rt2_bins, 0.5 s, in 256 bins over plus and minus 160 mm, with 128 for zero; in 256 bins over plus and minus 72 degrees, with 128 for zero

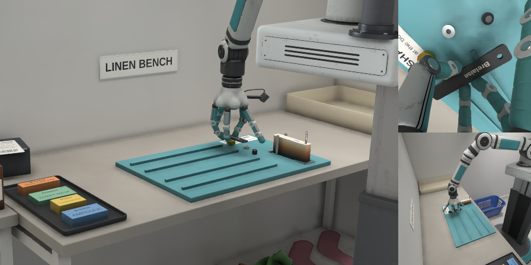R 570 -299 62, 0 0 -100, 22 98 0, 22, tips 0 -20 146, 102 -33 139, 10 15 146, -11 16 146, -102 -33 138. Camera -512 1264 596, 59 -77 -27, -79 -61 3

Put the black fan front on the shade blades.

0 64 101 172 128 128 128 244 128 128 128 127 128 129 129 127 128 126 127 128 133 130 131
